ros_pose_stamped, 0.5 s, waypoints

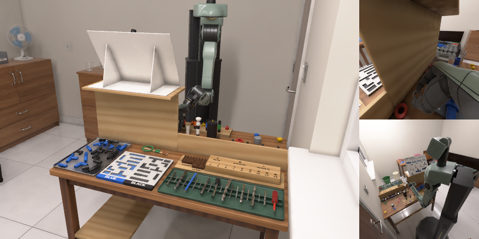R 585 -303 65, 56 -13 -82, -23 -97 0, 10, tips 20 34 149, 22 73 150, 8 53 77, -13 50 69. Base. Camera 1927 -451 642, -93 13 -35, 13 99 2
pose: {position: {x: 0.5850, y: -0.3027, z: 0.0645}, orientation: {x: 0.947, y: -0.113, z: 0.297, w: 0.034}}
gripper: {position: 0.0103}
thumb: {thumb_x: 0.0199, thumb_y: 0.0337, thumb_z: 0.1487}
index: {index_x: 0.0215, index_y: 0.0733, index_z: 0.1503}
middle: {middle_x: 0.0081, middle_y: 0.0531, middle_z: 0.0768}
ring: {ring_x: -0.0134, ring_y: 0.0500, ring_z: 0.0690}
base: {forward: 0.0000, left: 0.0000, turn_left: 0.000}

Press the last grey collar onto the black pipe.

pose: {position: {x: 0.5800, y: -0.1918, z: 0.1243}, orientation: {x: 0.953, y: -0.038, z: 0.302, w: 0.009}}
gripper: {position: 0.0000}
thumb: {thumb_x: 0.0219, thumb_y: 0.0527, thumb_z: 0.1436}
index: {index_x: 0.0235, index_y: 0.0567, index_z: 0.1447}
middle: {middle_x: 0.0080, middle_y: 0.0535, middle_z: 0.0763}
ring: {ring_x: -0.0134, ring_y: 0.0514, ring_z: 0.0676}
base: {forward: -0.0002, left: 0.0000, turn_left: 0.001}
